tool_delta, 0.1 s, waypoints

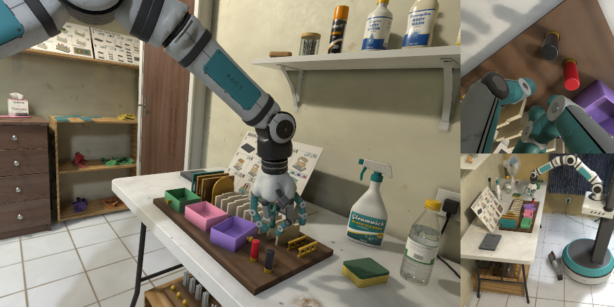R 136 298 605, 13 99 9, -62 1 79, 20, tips 0 -16 147, -20 7 93, 11 15 146, -11 15 146, -76 -25 147. Base. Camera 1153, 2 20 98, 100 -10 0

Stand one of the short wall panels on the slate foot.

R385546537499484501499t500500500i500500501m500500500r500500500l500500500 B500500500
